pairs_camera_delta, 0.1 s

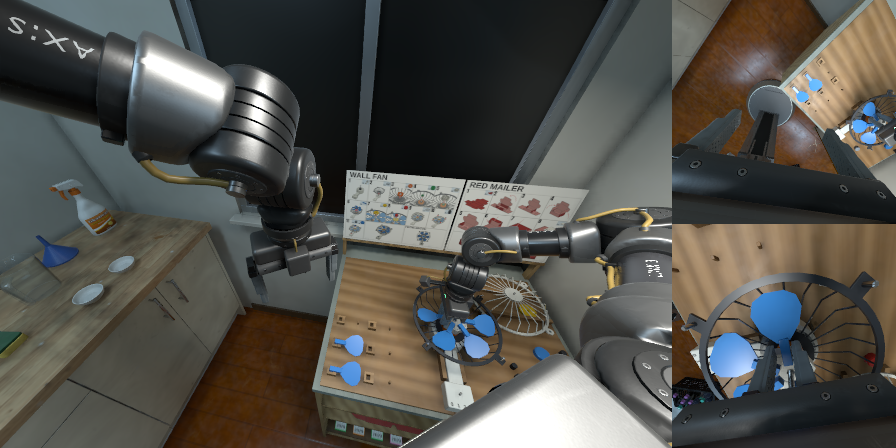R 330 284 688, 1 78 62, 18 -61 77, 22. L -67 106 400, 0 78 63, 93 -23 29, 110. Base. Head -22 39. Camera 1636, 0 -78 -63

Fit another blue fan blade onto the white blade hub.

R: position x=+0 y=-2 z=-1 rotation rx=-0.1 ry=+0.0 rz=+0.0 | L: position x=+0 y=+0 z=+0 | base forward=+0 left=+0 turn_left=+0.0
